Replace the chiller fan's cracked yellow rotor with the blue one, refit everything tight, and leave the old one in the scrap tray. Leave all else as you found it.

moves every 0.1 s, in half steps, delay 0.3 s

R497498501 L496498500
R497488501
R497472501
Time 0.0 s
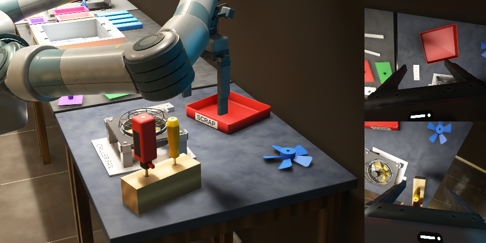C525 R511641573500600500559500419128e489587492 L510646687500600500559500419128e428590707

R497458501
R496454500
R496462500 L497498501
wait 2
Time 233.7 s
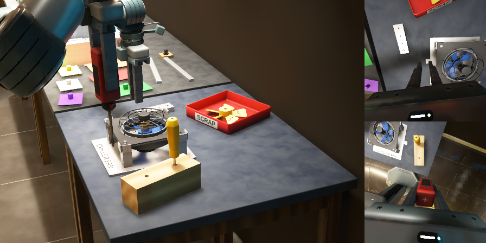C525 R460610529500600500551500414042e443565449 L463673658500600500546499411023e407617721

L501554552
L499544525
L500532507
L500520500
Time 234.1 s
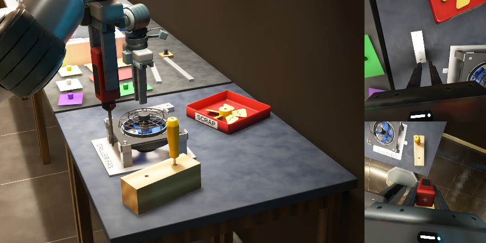C525 R460610529501600500551500414042e443566449 L464683677500600500546499411023e396622729

L498510499
hold
hold
hold
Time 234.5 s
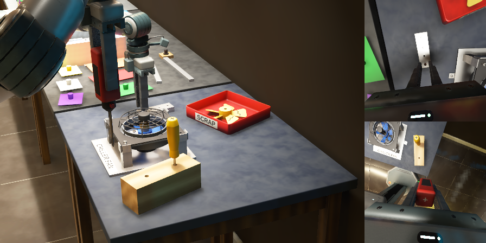C525 R460610529500600500551500414042e443566449 L464689680500600500546500411023e394625729

L497500501500500500477
hold
hold
hold
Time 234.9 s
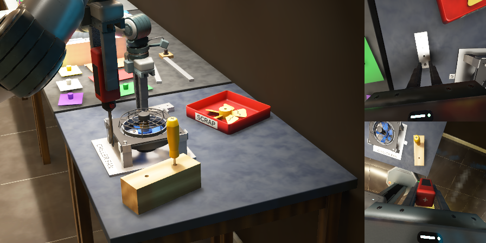C525 R460610529500600500551500414042e443566449 L464690680501600500546500411023e394625729

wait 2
L498488499
L498474499
L498456499e505472499
L500444496
L512432468
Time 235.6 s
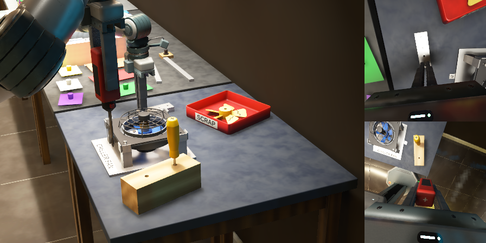C525 R460610529500600500551500414042e443566449 L464690680500600500546500411007e394625729

L528428435
L542432404
L549440385
L552452375
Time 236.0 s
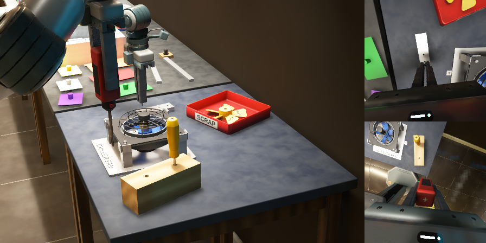C525 R460610529500600500551500414042e443565449 L464682679501600500546500411007e395620729

L554458372
L554464372e594478407
L554470372e590474402
L554474372
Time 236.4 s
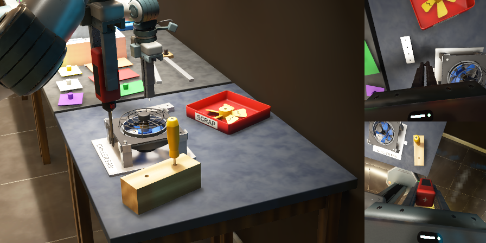C525 R461610529500600500551500414042e443565449 L473672662500600500546500411007e410616718

L555478370
L555484370
L554490372
L548506386
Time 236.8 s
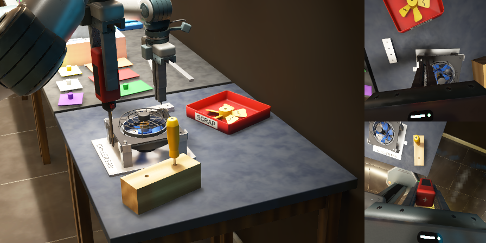C525 R461610529500600500551500414042e443565449 L482666640500600500547501411007e426611702

L538520406
L524534442
L511540474
L501536494
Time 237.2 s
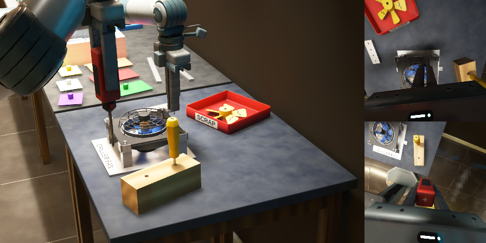C525 R461610529500600500551500414042e443565449 L492665618500600500546501411007e438610682

L499526502
hold
L497504501
hold
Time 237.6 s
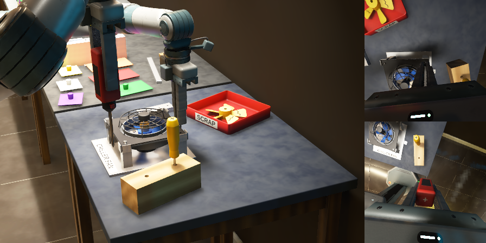C525 R461610529500600500551500414042e443564449 L495671610500600500546500411007e441613675

hold
hold
hold
L497502501
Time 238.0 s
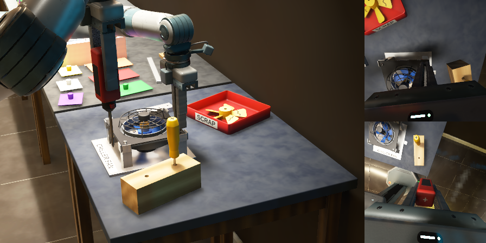C525 R461610529500600500551500414042e443565449 L495673610500600500546500411007e441615675

L497506501
L497512501
L497512501e501500498
L496514502e502502497
L498512503
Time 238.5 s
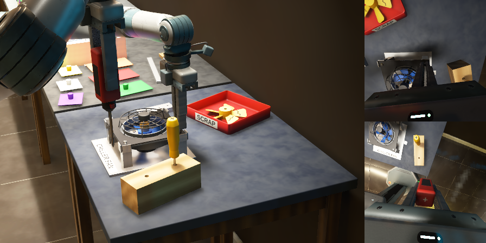C525 R461610529500600500551500414042e443565449 L495674610500600500546500411007e441615675

hold
hold
hold
hold
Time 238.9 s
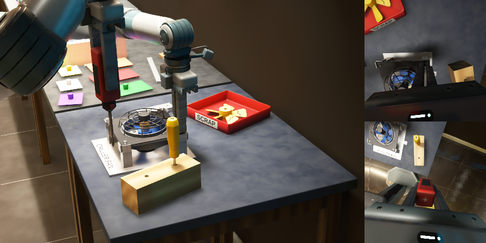C525 R461610529500600500551500414042e443565449 L495676610500600500546500411007e441616676

L499498502500500500516
hold
hold
hold
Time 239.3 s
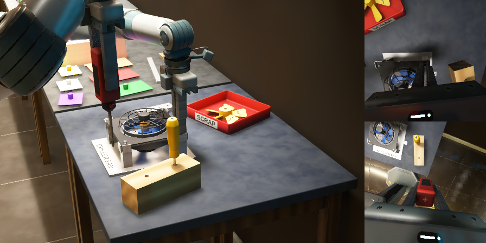C525 R460610529500600500551500414042e443565449 L495677610500600500546500411008e441616676

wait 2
R496504526500496500500 L497486501
R497514552500494500500 L497472501
R495526586500490500500 L497454501
R494534606500488500500e547454580 L495446501499500502540
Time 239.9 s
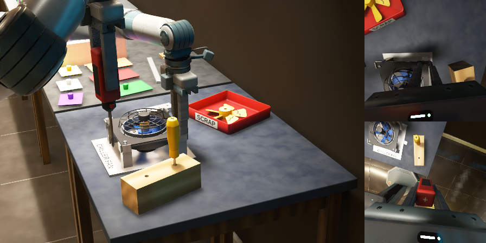C525 R461610529500600500551500414042e443565449 L495677610500600500546500411023e441616675

R492538617500486500500e553450595 L486442501493496512540
R493540620500484500500e555454603 L476444497486492524540
R494540622502484501500e558462610 L465446495479488534529
R494542622503484499500e556470616 L461450495477486538500e501488494
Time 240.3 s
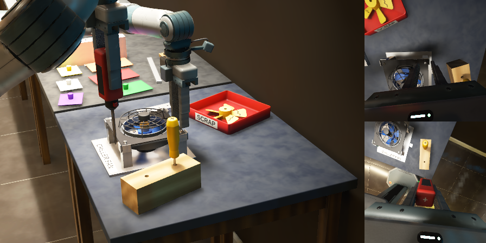C525 R460615543500600500556499417042e449559458 L495670610500600500546500411053e441613675

R494542622503486499500e553476621 L456452495476486539500e499480502
R494542622502486501500e551482624 L455452496476484537500e496474507
R494540622502484501500e547488627 L455450494476484537500e496478511
R495540621502484501500e543494626 L455450494474484536500e494492513
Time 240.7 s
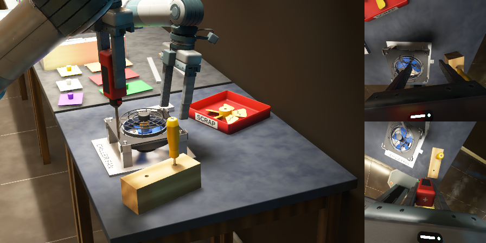C525 R460623563500600499563499422042e457551476 L490661610481597488552500415093e441610675

R495536609501486498500 L453450493474486536500
R494530595501488498500 L451452492471486536500
R495522574 L451454492471486536500
R496514553503494499500 L452454490470486534500
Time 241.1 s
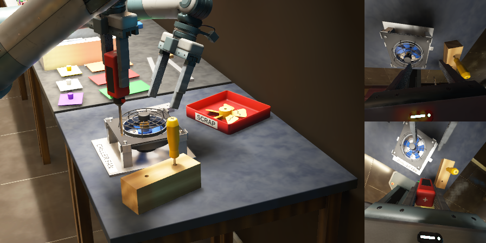C525 R459630583500600499570500428042e465548498 L483653609463589472560500420093e440606677

R497506531 L453454488470486534500
L452454487470486534500
L451460484469486532500
L451468477470486531500
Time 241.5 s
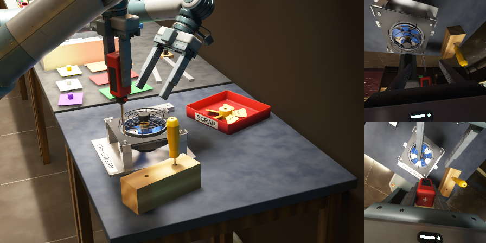C525 R459635595500600500573500432042e469549512 L475646607450573454567499425093e438611681

L450494467478490522500
R497498501 L447516456
L449530453
L455530454
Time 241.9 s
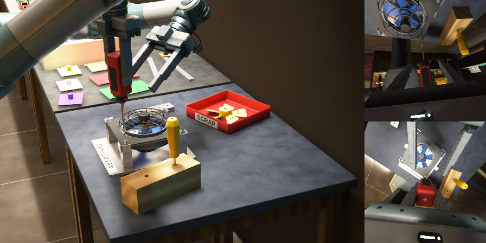C525 R459635596500600500573500432042e470549514 L468640604442554439573500431093e435619687

L465526465
L473520475
L483512485
hold
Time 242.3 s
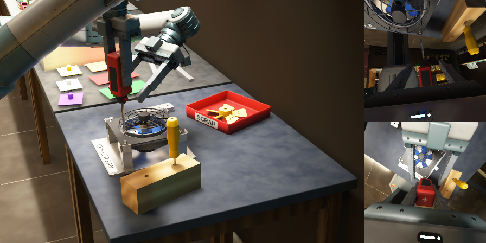C525 R459635596500600500573500432042e470549514 L460644596442550436574500432093e433627690

hold
hold
L498498499500500500464
hold
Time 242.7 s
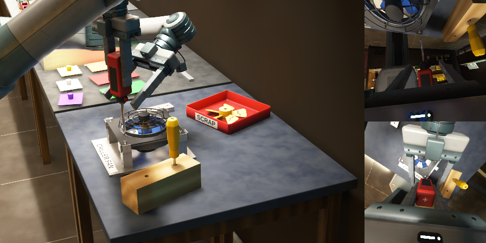C525 R459635596500600500573500432042e470549514 L457646594442550436574500432093e432629690

hold
hold
hold
hold
L497498501500500500536
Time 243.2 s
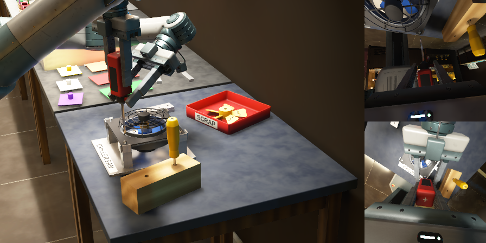C525 R459635596500600500573500432042e470549514 L457646594441550436574500432057e432629690

hold
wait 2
L505492508
L515482521
L533468539
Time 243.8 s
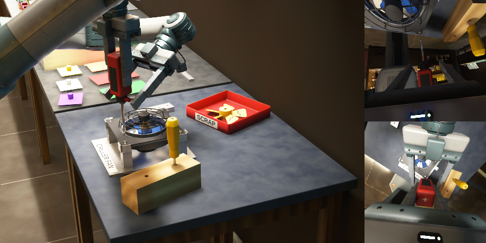C525 R459635596500600500573500432042e470549514 L457646594441550436574500432093e432629690

L547456554
L542462574506500494500
L522480600517500484500
L493504620526500476500
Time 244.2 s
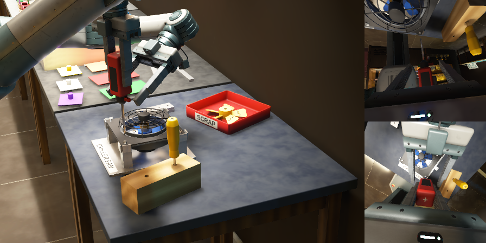C525 R459635596500600500573500432042e470549514 L460644597441550436574500432093e433627690

L470522631531500472500
L458536631532500470500
L452542630533500469500
L450544626533500469500
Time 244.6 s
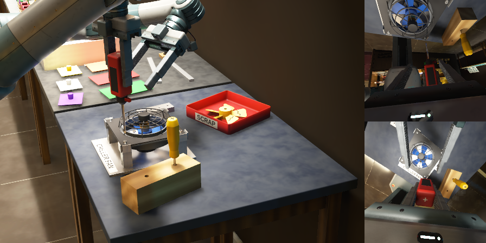C525 R459635596500600500573500432042e470549514 L465640612445558440574500432093e431620694

L448544625535500470500
L448544625534502471500e411484582
L446544624534502471500e407484577
L446544624534502471500e402484574
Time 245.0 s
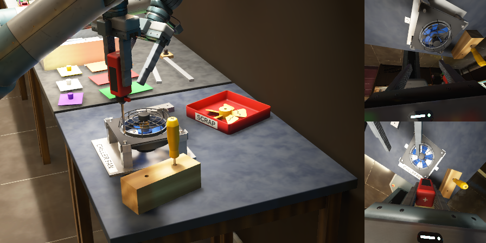C525 R459635596500600500573500432042e470549514 L458647634458577453574499433093e418617711

L444544623534500471500e395492570
L444544623534500471500
L444542623534500471500
R497502498 L447540615531500472500
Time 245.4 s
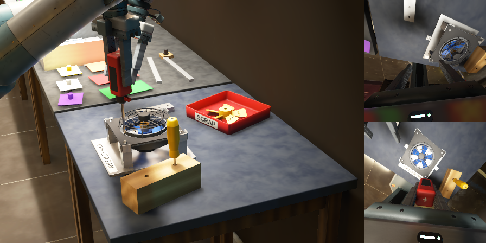C525 R459635596500600500573500432042e470549514 L449655655472591469574499432093e402614725

R497510498 L452536602529500475500
R498514499 L462528582524500479500
R499516497e503508507 L473520561518500485500
R499510497e501506505 L482512538511500490500
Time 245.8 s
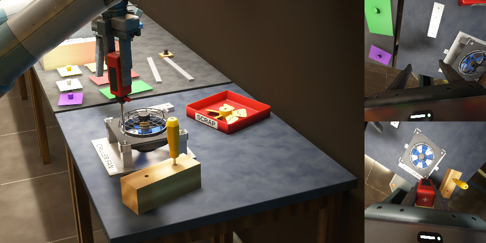C525 R459635597500600500573500432042e470549514 L440663676489599487574499432093e382614736

Re500504504 L489506519
L494500506
hold
hold
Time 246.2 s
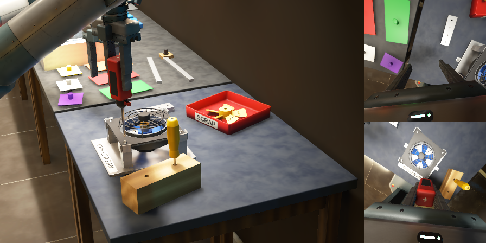C525 R459638597500600500573500432042e471550515 L435667688499600499574499432093e369615740

hold
hold
L500496496
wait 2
L499498495
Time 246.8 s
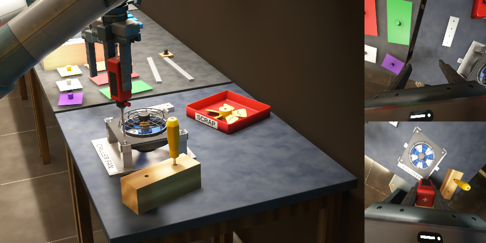C525 R459638597500600500573500432042e471550515 L434667689500600499574499432093e368615741

hold
hold
hold
R499504497
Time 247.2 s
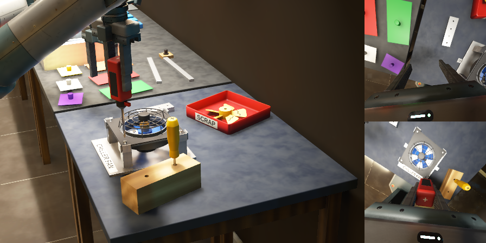C525 R459638597500600500573500432042e471550515 L435667689500600499574499432093e369615740

R499510497
R500516496
R499514497
R499510497
hold
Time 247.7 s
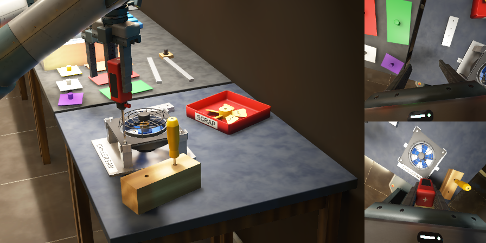C525 R459640597500600500573500432042e471551515 L435667688500600499574499432093e369615740

R499500497500500500500
hold
hold
hold
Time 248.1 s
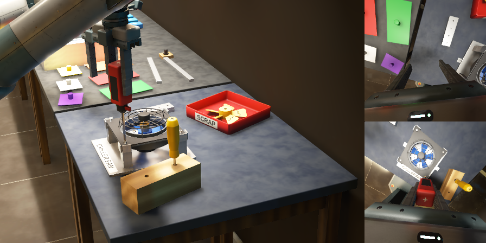C525 R459641596500600500573500432042e472552515 L434667688500600499574499432093e369615740

R498508496
R497516498
hold
R499518497
hold
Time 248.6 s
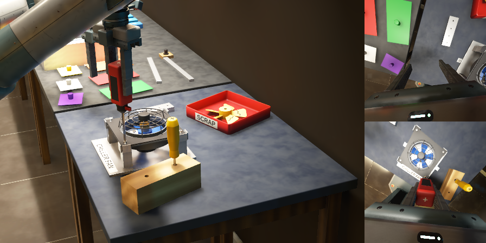C525 R459641596500600500573500432042e472552515 L434667688500600499574499432093e369615740

hold
L501498498
hold
hold
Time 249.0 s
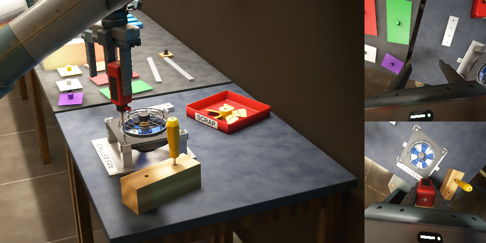C525 R459641597500600500573500432042e472552516 L434667688500600499574499432093e369615740

hold
hold
hold
hold
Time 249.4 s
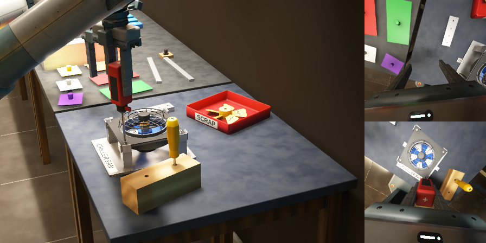C525 R459641596500600500573500432042e472552516 L434667689500600499574499432093e369615740

R499516497
hold
R499516497
hold
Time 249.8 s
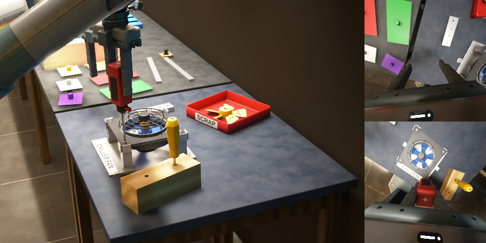C525 R459642596500600500573500432042e472552516 L434667689500600499574499432093e369615740

hold
hold
hold
hold
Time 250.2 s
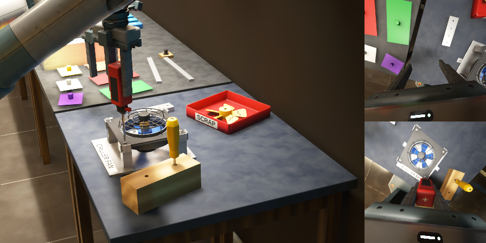C525 R459642597500600499573500432042e472553516 L434667689500600499574499432093e369615740

hold
hold
hold
R499514497
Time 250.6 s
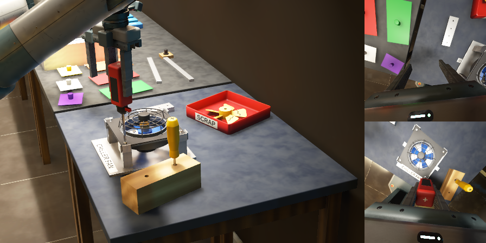C525 R459642597500600500573500432042e472553516 L434667689500600499574499432093e369615740

hold
hold
hold
hold
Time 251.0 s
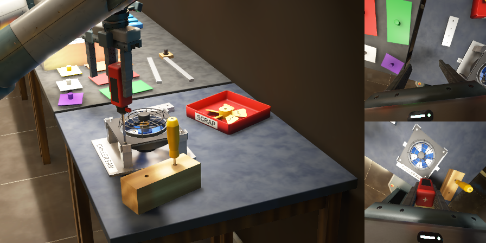C525 R459642597500600500574500433042e472553516 L434667689500600499574499432093e369615740

hold
Re501502503
hold
hold
